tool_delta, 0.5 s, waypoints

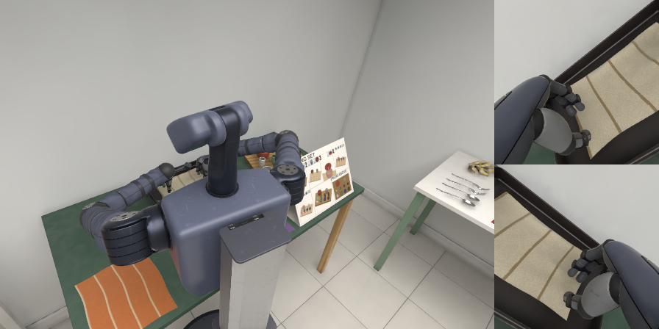R -167 899 1112, -10 99 -1, -68 -6 73, 22, tips 15 29 124, 24 65 126, 6 65 125, -10 40 66, -22 39 59. L -319 899 994, 2 100 8, 54 6 -84, 29, tips 15 -25 125, 24 -68 126, 6 -69 125, -10 -41 66, -21 -39 60. Base. Camera 1760, 4 59 80, 100 -7 0

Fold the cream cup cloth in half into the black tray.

R500497506498498500501t500500500i500500500m500500500r500500500l500500500 L497504506502499500497t500499500i500501499m500502500r500501500l500500500 B500500500
